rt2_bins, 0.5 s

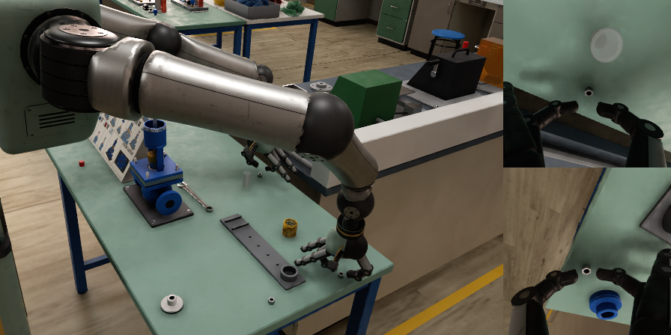R 590 -356 12, 13 9 -99, -51 86 1, 24, tips 0 -22 129, 23 101 130, 0 20 131, -23 103 129. L 686 112 29, 17 7 -98, -46 89 -1, 24, tips 0 22 129, 23 -103 129, 0 -20 130, -23 -102 129. Base. Camera -104 -906 778, 51 70 -50, 83 -56 7

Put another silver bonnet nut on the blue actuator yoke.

0 128 128 121 129 127 128 206 128 128 128 128 128 128 128 128 128 128 128 128 128 128 128 128 128 128 206 128 128 128 128 128 128 128 128 128 128 128 128 128 128 128
